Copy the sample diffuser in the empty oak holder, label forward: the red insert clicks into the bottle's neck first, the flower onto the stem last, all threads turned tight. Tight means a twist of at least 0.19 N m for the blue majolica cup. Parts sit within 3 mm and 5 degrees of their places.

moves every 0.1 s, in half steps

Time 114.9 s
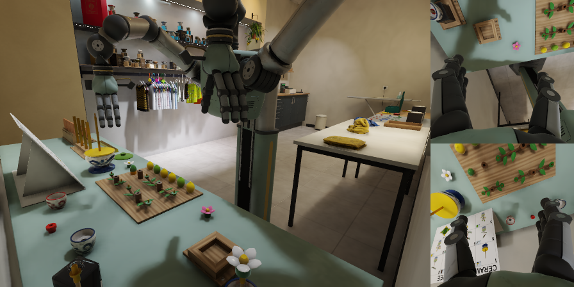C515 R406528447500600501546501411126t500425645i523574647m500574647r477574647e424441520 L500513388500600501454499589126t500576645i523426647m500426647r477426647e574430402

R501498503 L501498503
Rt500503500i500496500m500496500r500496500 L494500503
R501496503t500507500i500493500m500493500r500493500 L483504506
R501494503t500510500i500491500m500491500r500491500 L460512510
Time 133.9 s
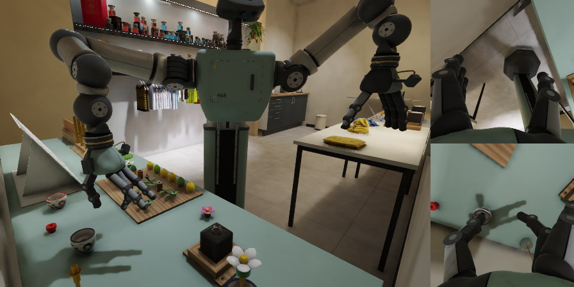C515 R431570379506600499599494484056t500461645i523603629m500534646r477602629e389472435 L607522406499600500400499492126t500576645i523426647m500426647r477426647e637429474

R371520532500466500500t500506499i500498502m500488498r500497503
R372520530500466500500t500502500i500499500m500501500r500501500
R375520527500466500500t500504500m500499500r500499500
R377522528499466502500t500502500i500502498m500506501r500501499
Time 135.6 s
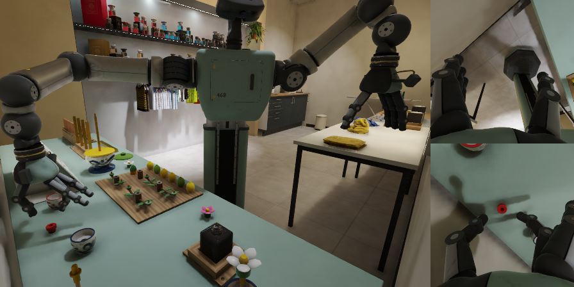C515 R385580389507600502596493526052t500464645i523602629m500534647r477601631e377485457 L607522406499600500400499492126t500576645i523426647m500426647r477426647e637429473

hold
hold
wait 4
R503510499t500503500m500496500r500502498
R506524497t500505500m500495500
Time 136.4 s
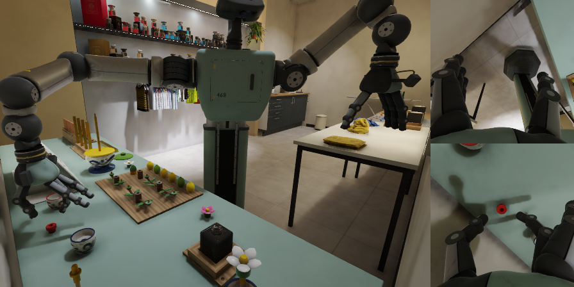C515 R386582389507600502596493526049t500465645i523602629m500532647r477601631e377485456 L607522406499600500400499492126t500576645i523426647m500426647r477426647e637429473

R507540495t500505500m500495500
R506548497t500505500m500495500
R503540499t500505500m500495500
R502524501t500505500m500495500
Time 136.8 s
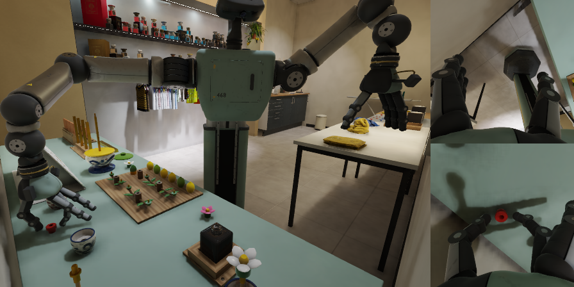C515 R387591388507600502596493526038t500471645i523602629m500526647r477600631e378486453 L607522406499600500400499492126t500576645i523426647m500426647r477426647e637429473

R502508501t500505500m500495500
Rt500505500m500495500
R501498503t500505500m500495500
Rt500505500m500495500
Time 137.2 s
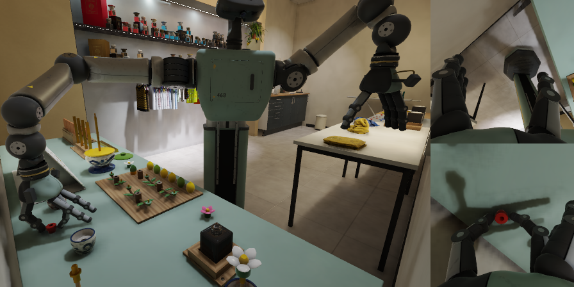C515 R387592388507600502596493526028t500475645i523602629m500521647r477600631e378487452 L607522406499600500400499492126t500576645i523426647m500426647r477426647e637429473

Rt500505500m500495500
Rt500505500m500495500
Rt500505500m500495500
Rt500505498i500499501m500491497r500501499
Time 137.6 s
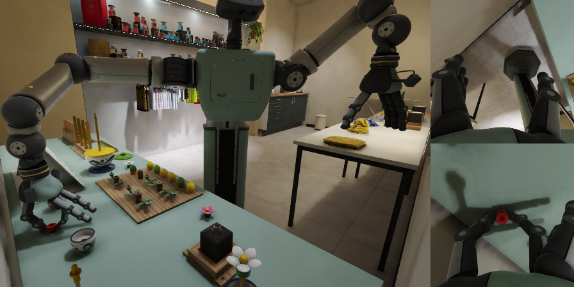C515 R387592388507600502596493526020t500480645i523602629m500518647r477600631e378487452 L607522406499600500400499492126t500576645i523426647m500426647r477426647e637429473

Rt500511496i500496504m500481492r500498501
Rt500516493i500494505m500474487r500495504
Ri500494505r500494505
Rt500518493i500494505m500475488r500496503
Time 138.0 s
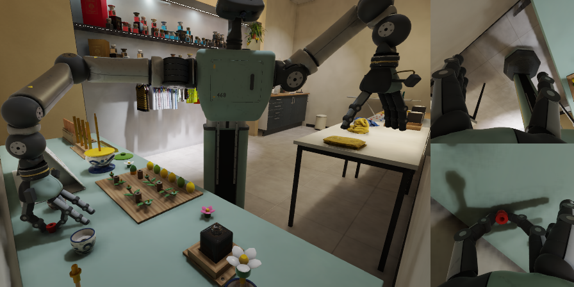C515 R387592388507600502596493526017t500481645i523597634m500516646r477593637e378487452 L607522406499600500400499492126t500576645i523426647m500426647r477426647e637429473

R502494501t500517493i500494505r500497502
R504482502i500493505r500497502
R509464500
R530440496r500497502
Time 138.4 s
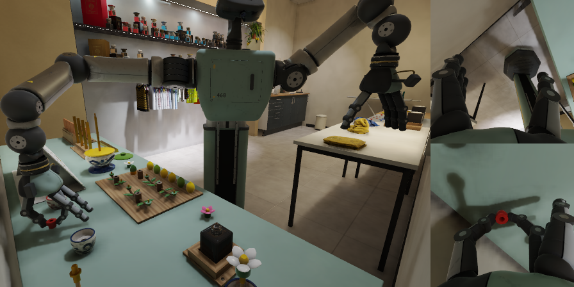C515 R388587387507600502596493526017t500481645i523589640m500516646r477590640e378486453 L607522406499600500400499492126t500576645i523426647m500426647r477426647e637429473

R554424489i500496502
R587434484i500496503
R612454479500498500500i500495503
R620470477
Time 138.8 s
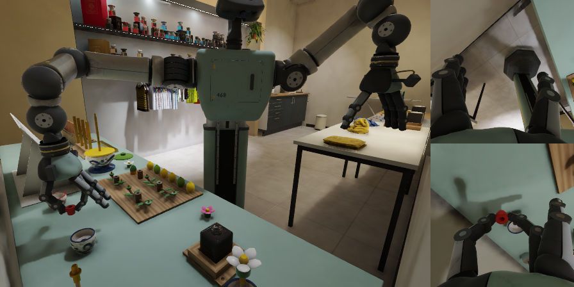C515 R408575383506600501596494527017t500481645i523585643m500516646r477588641e379483450 L607522406499600500400499492126t500576645i523426647m500426647r477426647e637429473

R623476476i500501499
R627476476501498498500i500500499
R623476479i500499500e548474429
R624476477499498497500i500497502
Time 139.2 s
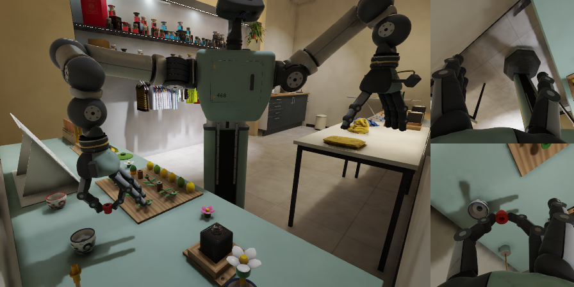C515 R435570378506600502596493527017t500481645i523583643m500516646r477588641e388478435 L607522406499600500400499492126t500576645i523426647m500426647r477426647e637429473

R623476476i500495502
R623478479e572470428
R624480477500498500500i500498501e583462427
R623480476i500498501e585474433
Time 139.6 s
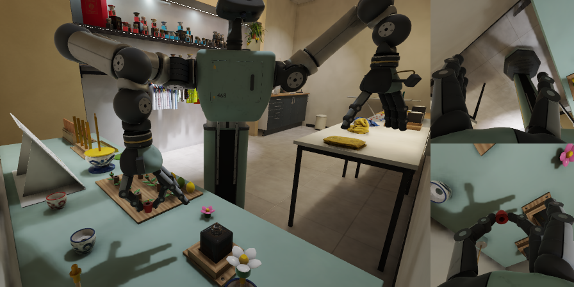C515 R462566373506600502596494529017t500481645i523579645m500516646r477588641e403472420 L607522406499600500400499492126t500576645i523426647m500426647r477426647e636429473

R625482475499498497500e589486437
R623484476e593492444
R618488480e596494450
R603492483498498499500
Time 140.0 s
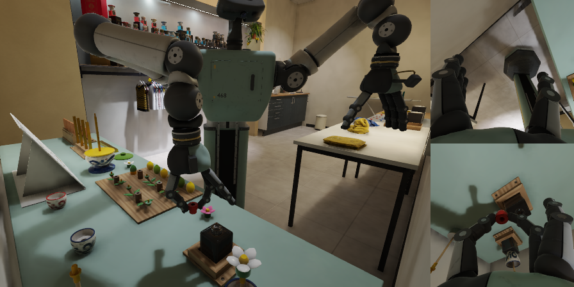C515 R489563368507600502595493529017t500481645i523578645m500516646r477588641e424469407 L607522406499600500400499492126t500576645i523426647m500426647r477426647e637429474

R580498487
R553504490
R528508495
R512504500
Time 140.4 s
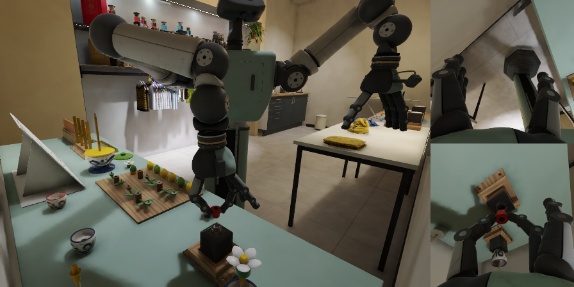C515 R499564365507600501595493530017t500481645i523578645m500516646r477588641e435470403 L607522406499600500400499492126t500576645i523426647m500426647r477426647e637429474

R502500501
hold
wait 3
R495498502
hold
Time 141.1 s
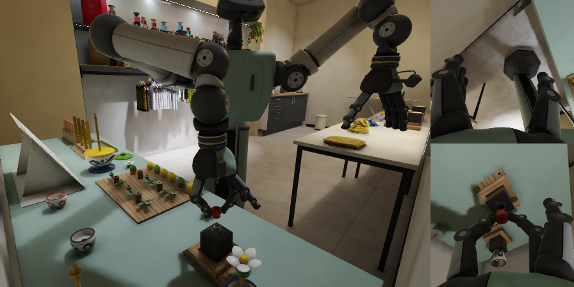C515 R499564365507600501595493530017t500481645i523578645m500516646r477588641e435470403 L607522406499600500400499492126t500576645i523426647m500426647r477426647e637429474

hold
hold
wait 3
R500508504
R501516507499500502500
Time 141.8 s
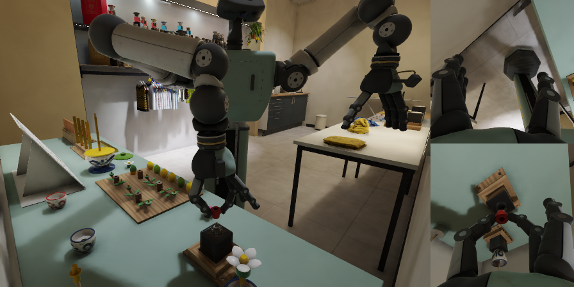C515 R499565365507600501595493530017t500481645i523578645m500516646r477588641e435470403 L607522406499600500400499492126t500576645i523426647m500426647r477426647e637429474

R499520506
R500518504
R500516500500500500500
R499512497
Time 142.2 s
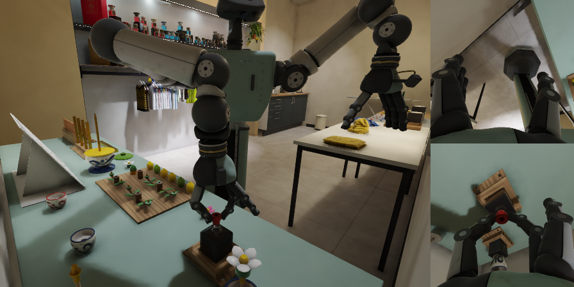C515 R500569366506600501595494530017t500481645i523578645m500516646r477588641e436473402 L607522406499600500400499492126t500576645i523426647m500426647r477426647e637429474

R499510497
R499510497
R500510500
R498510504
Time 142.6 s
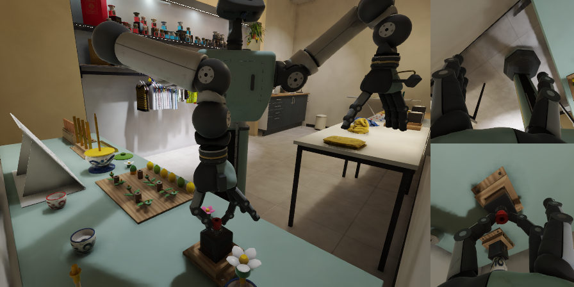C515 R500572365506600501595494530017t500481645i523578645m500516646r477588641e437474402 L607522406499600500400499492126t500576645i523426647m500426647r477426647e637429474

hold
hold
hold
R499500502t500509497m500487495
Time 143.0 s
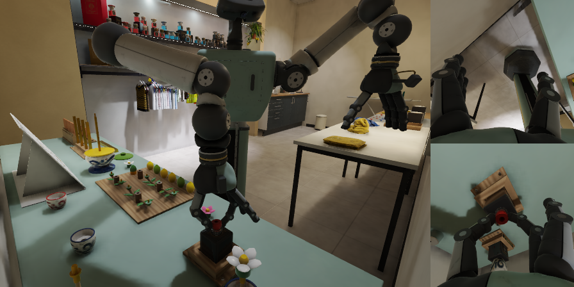C515 R500572365506600501595494530017t500481645i523578645m500516646r477588641e437475401 L607522406499600500400499492126t500576645i523426647m500426647r477426647e637429474

R499502502t500501500m500499500
Rt500499500m500501500
hold
Rt500499500
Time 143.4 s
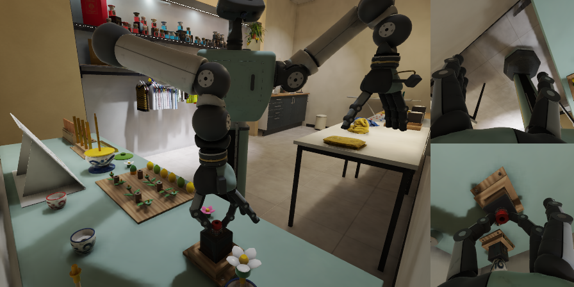C515 R500573365506600501595494530021t500479645i523578645m500518647r477588641e437475401 L607522406499600500400499492126t500576645i523426647m500426647r477426647e637429474

R499496502t500499500m500500499
R499490502501500503500t500495500i500502499m500505500r500501499
R499482502500500504500t500502499i500525484m500496499r500515488
R499480502500500504500t500510497i500521487m500485495r500511492
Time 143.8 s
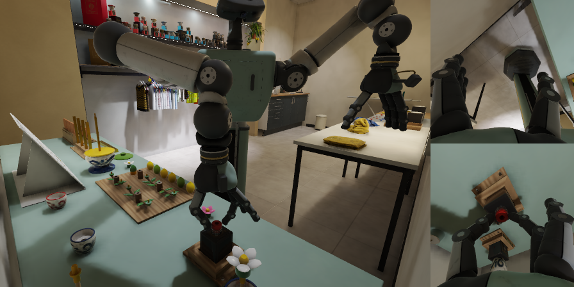C515 R500571365504600501595496530025t500477645i523584642m500520646r477591638e438474401 L607522406499600500400499492126t500576645i523426647m500426647r477426647e637429474

R499482502t500517494i500509495m500476490r500502498
R499488502t500500501i500508494m500502502r500505495
Rt500499502m500507505
Rt500499503m500508505
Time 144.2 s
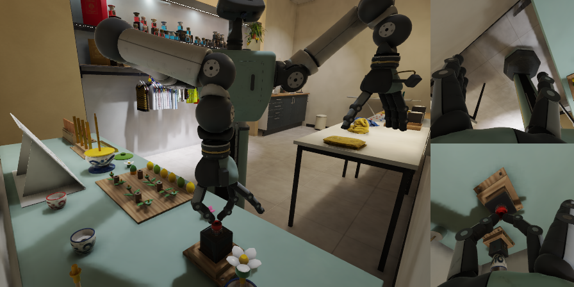C515 R500568365503600501595497530008t500484644i523600632m500511645r477599631e439472401 L607522406499600500400499492126t500576645i523426647m500426647r477426647e637429474

R498502504t500498501m500501501
R499504502t500506498i500500499m500489496r500500501
R497506501t500501500i500502498m500500501r500501500
R497510501t500503499i500502498m500497499r500500501
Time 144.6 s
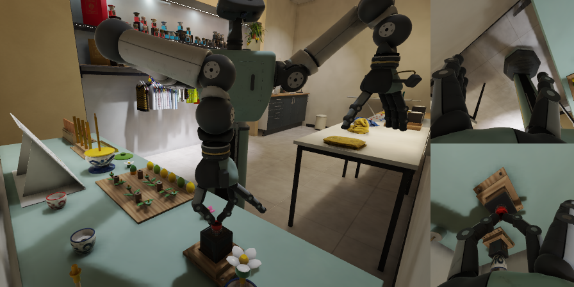C515 R500569365503600501595497530003t500486644i523599632m500507645r477603629e439473401 L607522406499600500400499492126t500576645i523426647m500426647r477426647e637429474

R498514504t500500501i500503498m500505502
R498520504i500504496m500506502
R496526503t500500501i500503497m500507503
R496528503m500508504r500501499
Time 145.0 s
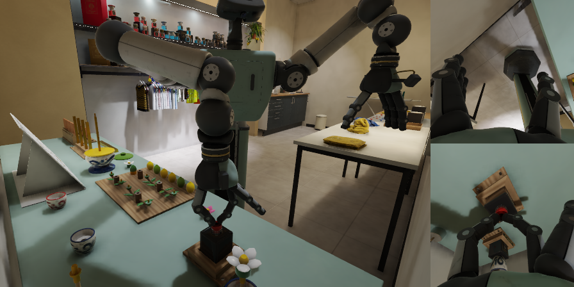C515 R500570365503600501595497530003t500487644i523602630m500508644r477602630e439474401 L607522406499600500400499492126t500576645i523426647m500426647r477426647e637429473

R498530504m500508505
Rt500499502m500509505
R498528504t500495502m500514505
R498516504t500490502m500520505e503502499
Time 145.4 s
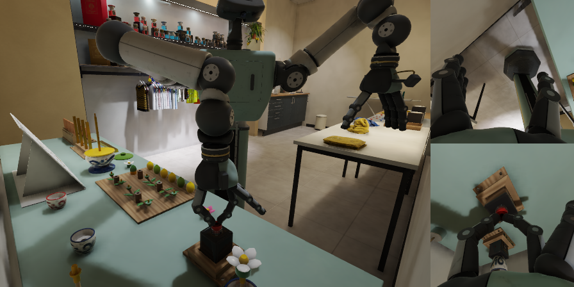C515 R500570365503600501595497530004t500487644i523603629m500508643r477603629e439474401 L607522406499600500400499492126t500576645i523426647m500426647r477426647e636429473

R498502504t500485502m500526505
R498494504t500483502m500529506
R502490505t500492500m500528505
R500488504t500499499m500502500
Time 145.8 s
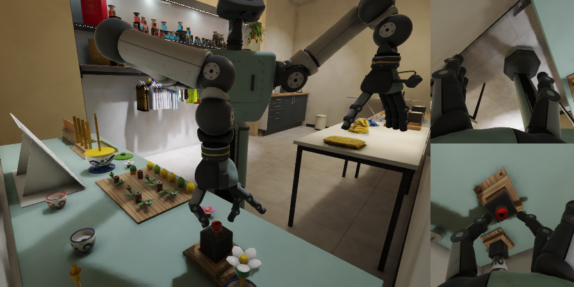C515 R500569365503600502595497530046t500472646i523603629m500536649r477603629e439473401 L607522405499600500400499492126t500576645i523426647m500426647r477426647e637429474

R499494502m500490498
R499504502t500502499m500488498
R499512502t500502500m500496499
R497516501t500505500m500497499
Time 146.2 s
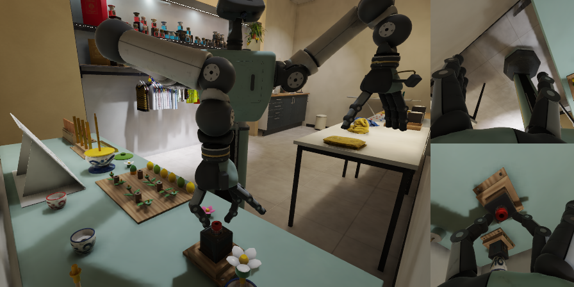C515 R500570365503600501595497530034t500474645i523603629m500526647r477603629e439473401 L607522406499600500400499492126t500576645i523426647m500426647r477426647e637429474

R499518502t500505500m500495500
R499512502t500505500m500494500
Rt500505500m500495500
R498500504t500505500m500494500
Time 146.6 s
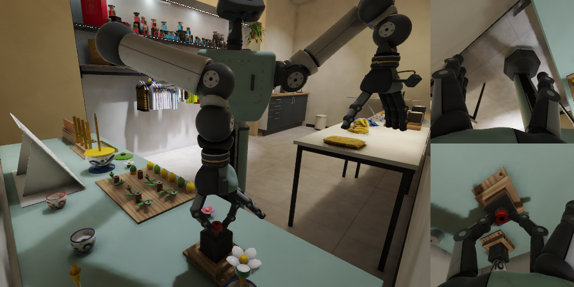C515 R500573365503600501595497530022t500480645i523603629m500520647r477603629e439475401 L607522406499600500400499492126t500576645i523426647m500426647r477426647e637429474

R498500504t500499500m500494500
R499500502t500499500m500494500
Rt500507498i500498502m500491497r500498502
Rt500515495i500494505m500483492r500494505
R497498501t500520492m500476488
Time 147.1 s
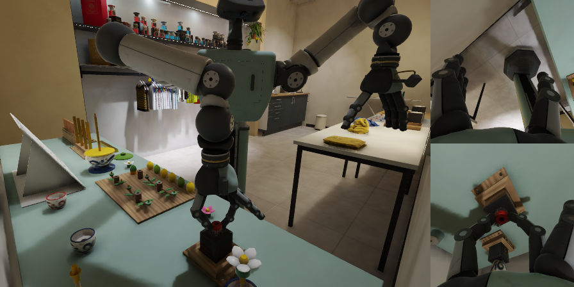C515 R500573365503600501595497530018t500481645i523599632m500516647r477599632e439475401 L607522406499600500400499492126t500576645i523426647m500426647r477426647e637429474

R499494502i500494505r500494505
R499490502t500519492i500494505m500475488r500494505
R499486502i500493505r500494505
R499486502i500493505r500493505
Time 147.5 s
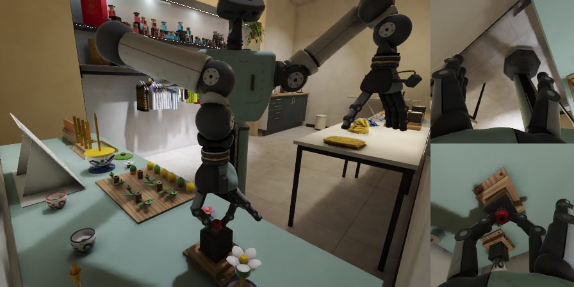C515 R500572365503600501595497530017t500482645i523592638m500516647r477593637e439474401 L607522406499600500400499492126t500576645i523426647m500426647r477426647e637429474

Ri500493504
R499494502i500493504
Ri500494503r500497501
Ri500494503r500497502
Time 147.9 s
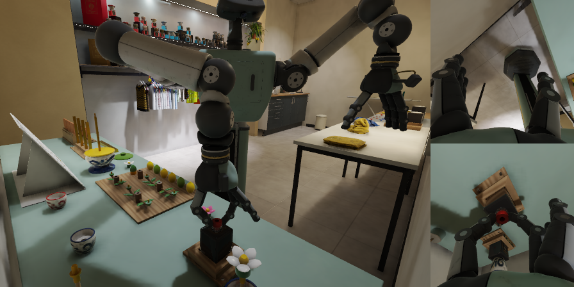C515 R500571365503600501595497530017t500482645i523584642m500516647r477587641e439474401 L607522406499600500400499492126t500576645i523426647m500426647r477426647e637429474

R498496504i500494503r500496502
Ri500495502r500496502
hold
R499502502i500498501r500497501
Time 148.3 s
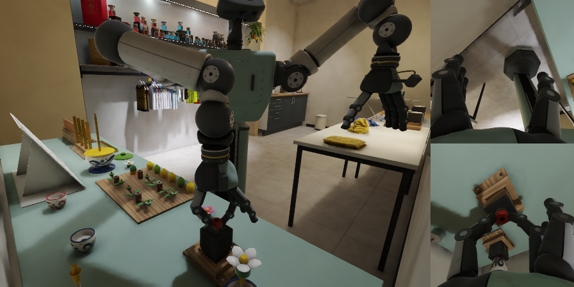C515 R500571365503600501595497530017t500482645i523578645m500516647r477583643e439474401 L607522406499600500400499492126t500576645i523426647m500426647r477426647e637429474

R499508502r500497501
R499510502r500496502
R499506502
hold
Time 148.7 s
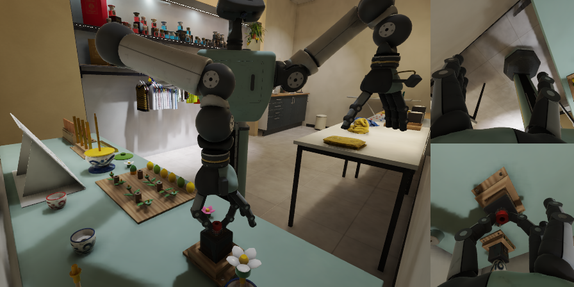C515 R500573365503600501595497530017t500482645i523578645m500516647r477579645e439475401 L607522406499600500400499492126t500576645i523426647m500426647r477426647e637429474

hold
R499500502t500515494m500480491r500499500
Rt500508499i500499500m500490496r500498500
Rt500485506i500498501m500510504r500498501
Rt500458505i500497501m500536505r500497501
